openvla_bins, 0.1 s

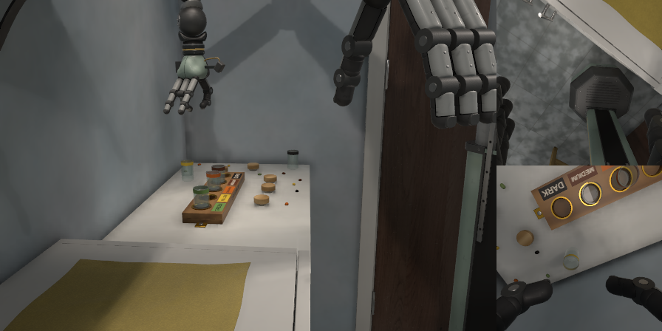R -142 -152 1208, 2 97 24, -46 23 -86, 46, tips 0 -33 129, 23 102 129, 0 31 131, -23 102 130. L 130 -61 388, 2 97 25, -41 -22 88, 126, tips 0 76 145, 23 -74 147, 0 -74 147, -23 -74 147. Base. Camera 360, -2 -97 -25

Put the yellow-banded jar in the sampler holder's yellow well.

119 124 137 128 116 124 95 128 128 128 128 128 128 128 128 128 128 128 128 128 128 128 128 128 128 255 128 128 128 128 128 128 128 128 128 128 128 128 128 128 128
